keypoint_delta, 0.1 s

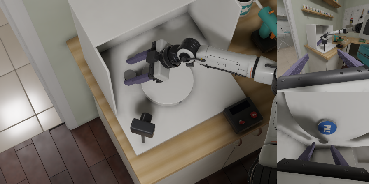R -61 1411 666, -71 70 6, -9 -1 -100, 68. L -170 1230 45, 32 18 93, 94 -15 -30, 128. Camera 2315, -2 92 39, 100 2 0

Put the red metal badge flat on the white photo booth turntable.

R500510500500499500500500500 L500500500
